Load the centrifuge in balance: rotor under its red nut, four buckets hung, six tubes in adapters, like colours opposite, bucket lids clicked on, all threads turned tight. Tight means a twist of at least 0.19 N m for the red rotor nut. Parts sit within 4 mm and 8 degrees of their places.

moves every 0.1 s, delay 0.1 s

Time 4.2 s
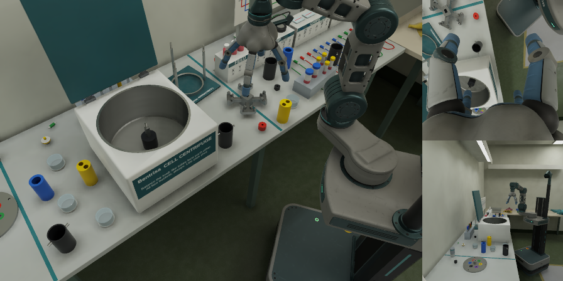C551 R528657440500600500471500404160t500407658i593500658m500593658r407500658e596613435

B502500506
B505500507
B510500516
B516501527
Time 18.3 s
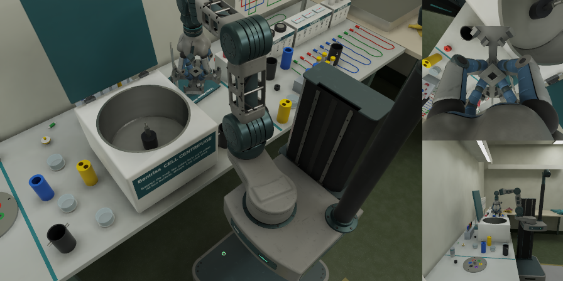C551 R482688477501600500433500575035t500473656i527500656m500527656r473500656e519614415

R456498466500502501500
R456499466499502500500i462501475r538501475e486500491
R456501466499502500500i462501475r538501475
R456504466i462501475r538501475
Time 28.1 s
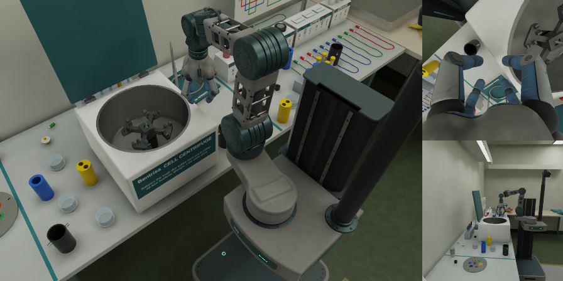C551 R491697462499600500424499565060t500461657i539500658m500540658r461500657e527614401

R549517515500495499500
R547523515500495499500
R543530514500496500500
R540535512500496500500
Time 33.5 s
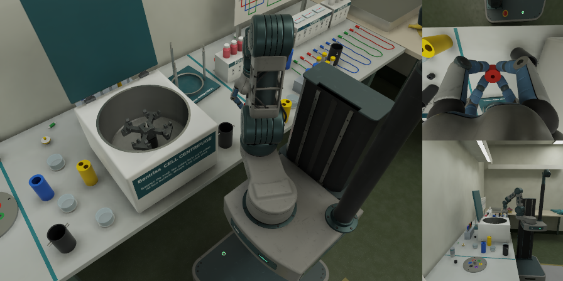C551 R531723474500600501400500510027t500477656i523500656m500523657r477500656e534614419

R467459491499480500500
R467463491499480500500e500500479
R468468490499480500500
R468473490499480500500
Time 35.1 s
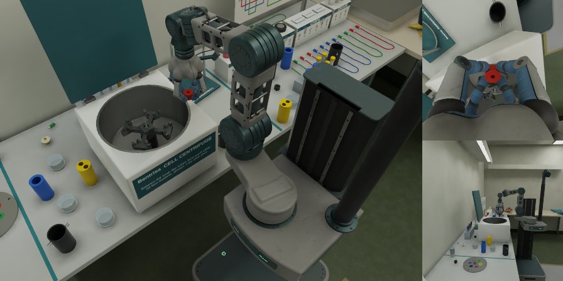C551 R477694457501600500452500412027t500477656i523500656m500523657r477500656e524613404

R469503491500481501500
R469504490500481500500
R469505490500481500500
R468506490500480500500
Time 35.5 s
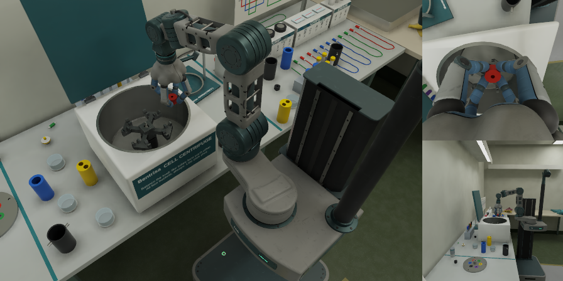C551 R464695453501600500478500402027t500477656i523500656m500523657r477500656e517613407

R469506491500480501500
R468506490500481501500
R469507490500481501500
R470509490500482500500t500516493m500472484
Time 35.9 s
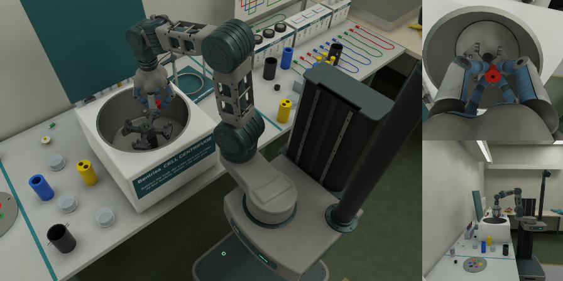C551 R448699448500600500511500401027t500477656i523500656m500523657r477500656e506614410

R475513493500485500500
R481517495500489501500
R490520497500494501500
R498521499
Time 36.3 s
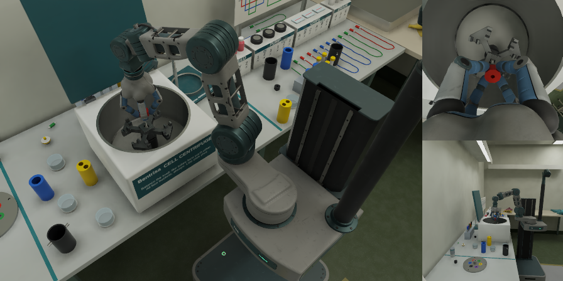C551 R440704446500600500527499404027t500477656i523500656m500523657r477500656e500616412

R501514500
hold
hold
hold
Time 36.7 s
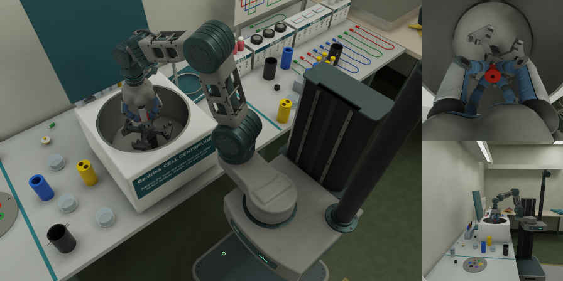C551 R440709446500600500528500404027t500477656i523500656m500523657r477500656e498617413

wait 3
R500501499
R500503499
R501504500
R501505500
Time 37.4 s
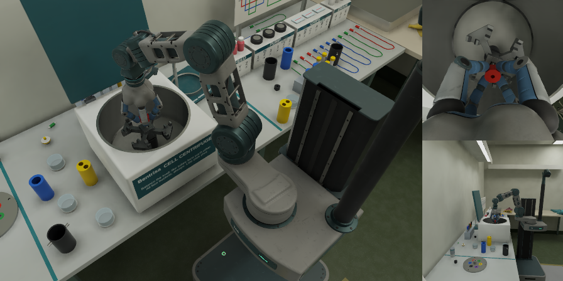C551 R440710446500600500527500404027t500477656i523500656m500523657r477500656e498617413

R500505500
R500505500
R500505500
R500505500
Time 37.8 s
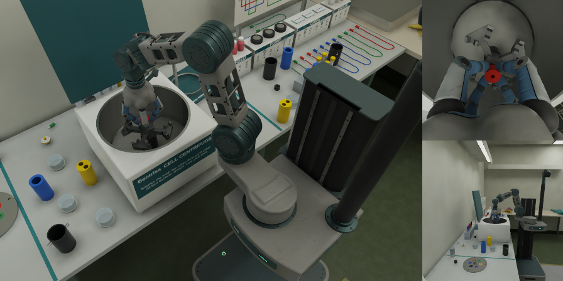C551 R440712446500600500527500404027t500477656i523500656m500523657r477500656e497617413

R500505500
R500505500
R500505500
R500505500
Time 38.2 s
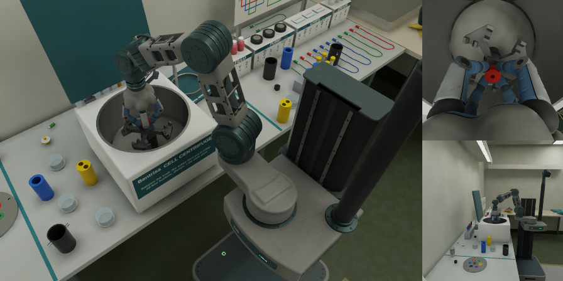C551 R440714446500600500528500404027t500477656i523500656m500523657r477500656e496617414

R500500500
hold
hold
hold
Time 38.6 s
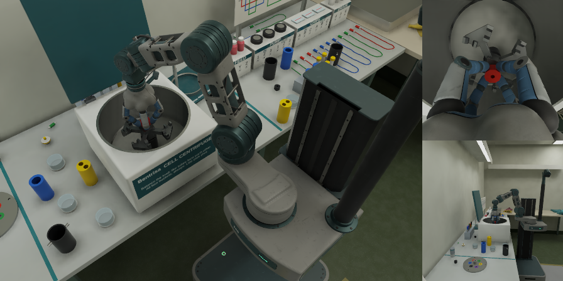C551 R440715446500600500527500404027t500477656i523500656m500523657r477500656e496617414

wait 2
R500500500501522500500
R500500500501544500500t500514493i475500486m500475486r524500487
R500500500500554500500t500512494i477500487m500477487r522500488
R500500500500554500500t500511495i478500489m500478489r521500490
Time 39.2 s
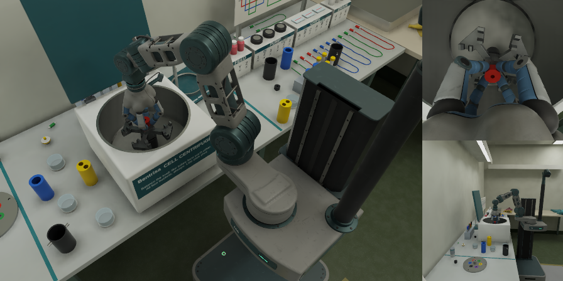C551 R440715446500600500497500400027t500477656i523500656m500523657r477500656e496617412

R500500500500554500500i479500489m500479489r520500490
R500500500500555500500
R500500500500555500500i480500489m500480489r519500490
R500500500500554500500t500511496i480500490m500480490
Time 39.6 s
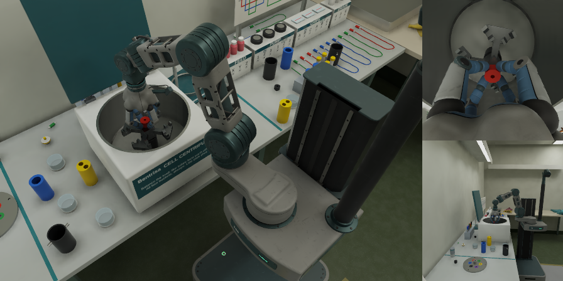C551 R440715446500600500420500441027t500477656i523500656m500523657r477500656e493617409

R500500500500554500500r519500491
R500500500500555499500
R500500500500555499500
R500500500500554500500t500509496i482500491m500482491r517500492e497500496
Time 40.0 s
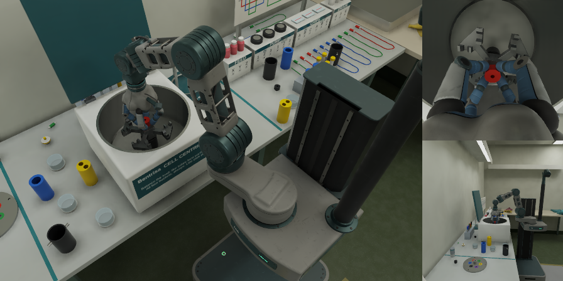C551 R440715446500600500400500506027t500477657i523500657m500523657r477500656e491617407

R500500500500554500500i483500492m500483492r516500492
R500500500500554500500t500508496i484500492m500484492r516500493
R500500500501555500500r515500493
R500500500501555500500
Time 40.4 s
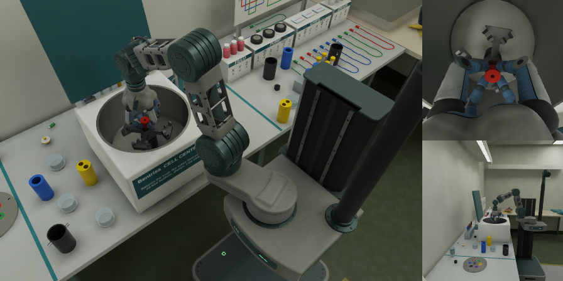C551 R440715446500600500435501576027t500477657i523500657m500523657r477500656e489617404

R500500500500554500500t500509496i483500491m500483491r517500492
R500500500500554500500t500510496i481500491m500481491r518500491
R500500500500555500500t500511495i481500490m500481490r519500490
R500499500501555500500i480500490
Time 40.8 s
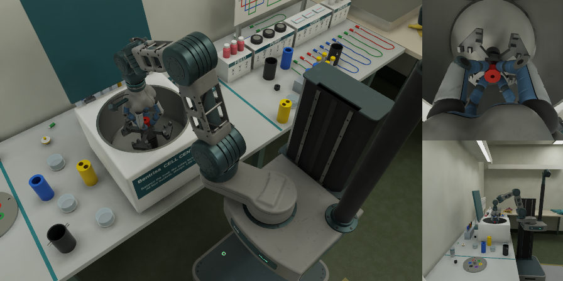C551 R440715446500600500519500598027t500477656i523500656m500523657r477500656e486617401

R500499500501554500500
R500499500500554501500
R500499500500555501500e499500498
R500499500500555500500
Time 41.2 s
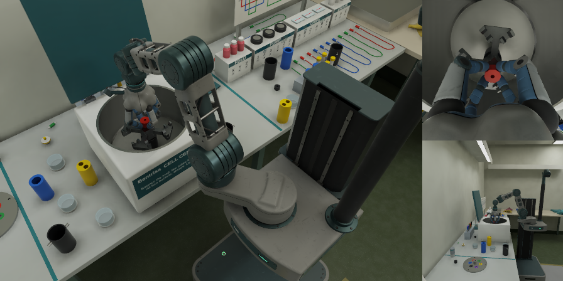C551 R440715446500600500578500563027t500477656i523500656m500523657r477500656e485618399

R500499500500554500500
R500499500500551500500t500508497i485500493m500485493r515500493
R500499500500533500500t500503499i495500498m500495498r505500498
R500499500500513500500t500499500i501500500m500501500r499500500
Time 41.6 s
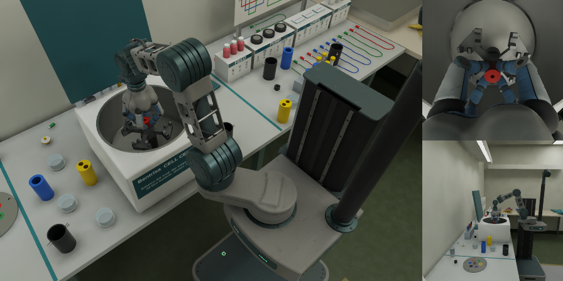C551 R440715446500600500599500483028t500477656i523500657m500523657r477500656e483618397

Rt500497500i503500500m500503500r497500500
R500500500500496500500t500495500i505500500m500505500r495500500
R500500500500477500500t500493500i507500500m500506500r494500500
R500500500500457500500
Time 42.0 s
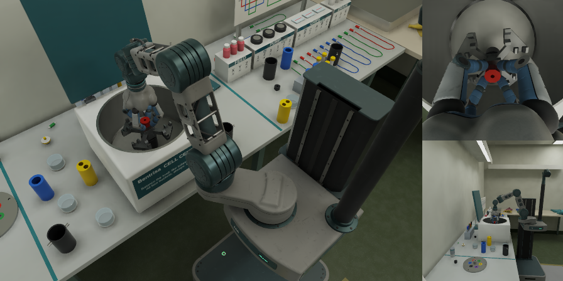C551 R440714446500600500598500480034t500473657i526500657m500527657r474500657e483618397

R500500500500447500500
R501500500500445500500
R501500500500445500500t500500501
R500500500500445500500
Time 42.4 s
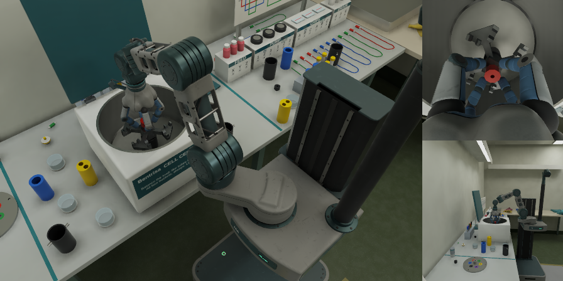C551 R440714446500600500588500548044t500468657i532500657m500531657r469500657e485617399

R500500500500445500500m500501500r499500500e506499507
R500500500500445500500
R500500500500445500500
R500500500500445500500
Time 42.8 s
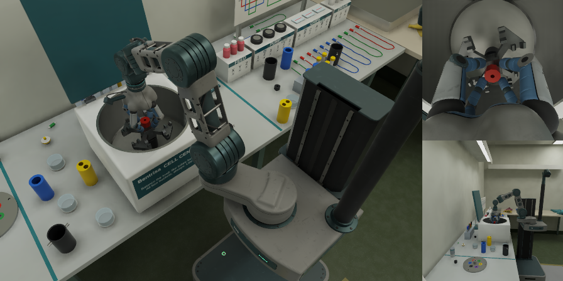C551 R441715446500600500526500597045t500468658i532500657m500532657r468500657e487617401

R500500500500445500500
R500500500500445500500
R500500500500445500500
R500500500499445500500
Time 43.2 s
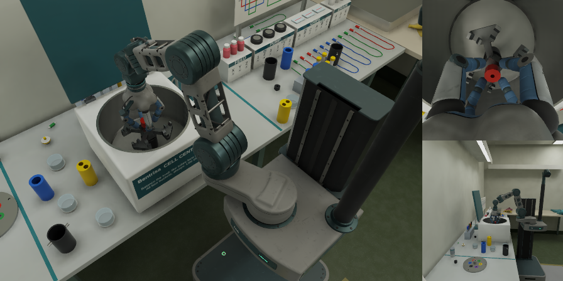C551 R440715446500600501439499580045t500468658i532500657m500532657r468500657e489617404

R500500500499445499500e507500510
R500500500500445500500
R501499500500445500500
R500499500500445500500
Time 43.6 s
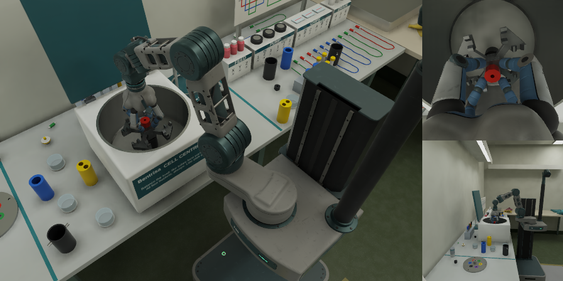C551 R440715446500600500402500521045t500468658i532500657m500532657r468500657e491617407

R500500500500445500500
R500500500500445500500
R500500500500445500500
R500500500500445500500
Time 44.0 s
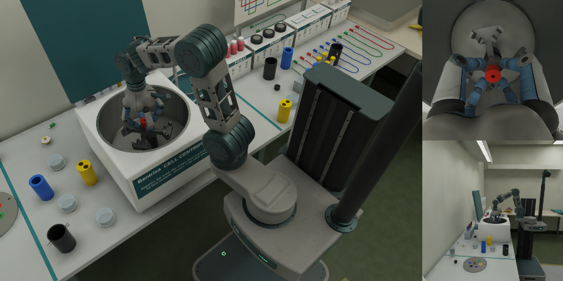C551 R441715446500600500418500443045t500468658i532500657m500532657r468500657e493617409

R500500500500445500500
R500500500500445500500
R500500500500445500500
R500500500500445500500
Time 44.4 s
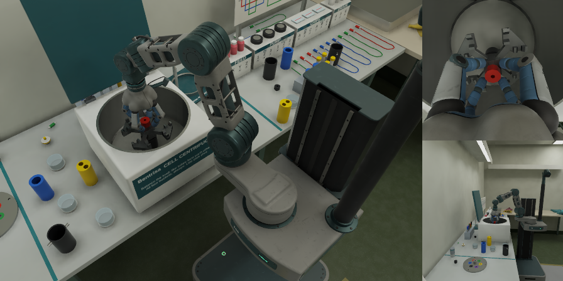C551 R440715446500600500495500400045t500468658i532500657m500532657r468500657e495617412

R500500500500445500500
R500500499500448500500
R500499499500467500500
R500499500
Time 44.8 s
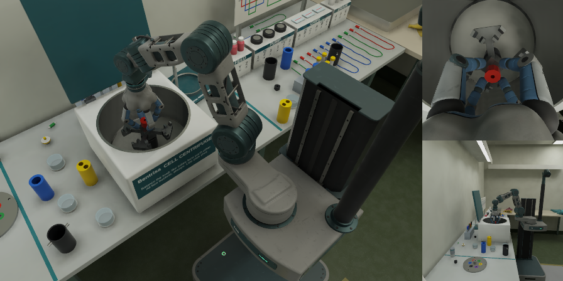C551 R440715446500600500560500420045t500468658i532500657m500532657r468500657e496618414

R500500500
hold
Rt500506500i496500501m500496501r504500501
hold
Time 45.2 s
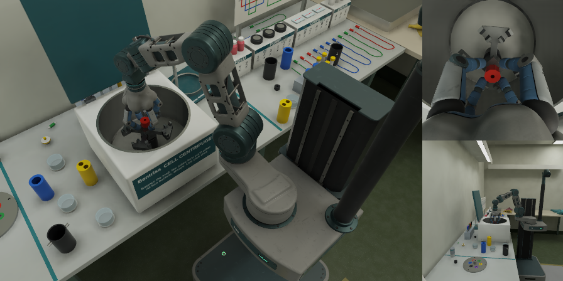C551 R441715446500600500568500426043t500469658i531500657m500532657r468500657e497618414

Rt500506500i496500500m500495500r504500500
Rt500504500i494500500m500494500r506500500
Rt500504499i495500498m500494498r506500498
Rt500509496i486500494m500486494r514500494
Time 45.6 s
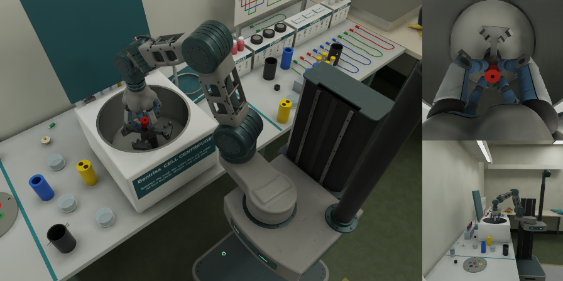C551 R440715446500600500567500426032t500475658i526500658m500526658r474500658e497618414

R500501500500504500500t500510495i486500493m500486493r514500493
R500500500500523500500t500507497i491500496m500491496r509500496
R500499500500544500500m500490496r509500496
R500500500500554500500t500509496i488500495m500487494r513500494e499499498
